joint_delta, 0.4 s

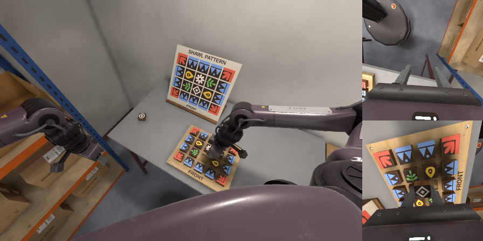R joints 59 69 -90 120 -60 -25 95, 355 -244 874, 11 8 -99, -61 79 0, 39. L joints 88 55 -105 108 -75 -6 106, 435 243 943, 0 0 -100, 59 80 0, 60. Torso joints 816. Base. Camera 126 -21 1517, 56 -17 -81, -28 -96 0

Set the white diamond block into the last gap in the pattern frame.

R491437496491490474494490 L500501500501500500500500
